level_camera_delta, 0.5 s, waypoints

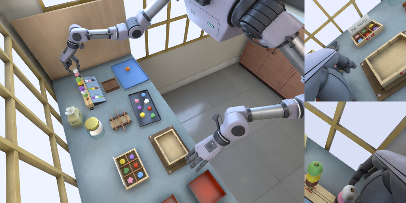R -491 712 765, 7 99 -11, -83 0 -55, 17, tips 15 21 124, 22 61 126, 5 45 63, -12 42 56, -28 40 51. L 193 747 257, 0 100 0, 89 0 47, 96, tips 15 12 123, 26 -105 124, 5 -106 125, -16 -106 122, -40 -102 103. Base. Camera 1654, -1 81 59, 100 2 0

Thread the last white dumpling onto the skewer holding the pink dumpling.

R502469502500501500515t500489500i502515500m500498507r500499505l500499504 L500500500t500500500
